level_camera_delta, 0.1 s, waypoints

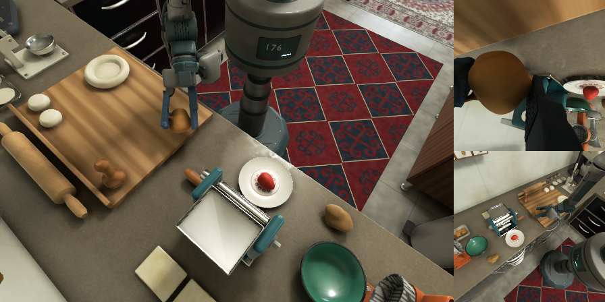R -82 558 382, 10 62 -78, 99 -4 9, 61. Camera 645, 2 88 48, 100 -3 0

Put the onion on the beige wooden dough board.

R462496490499520501474
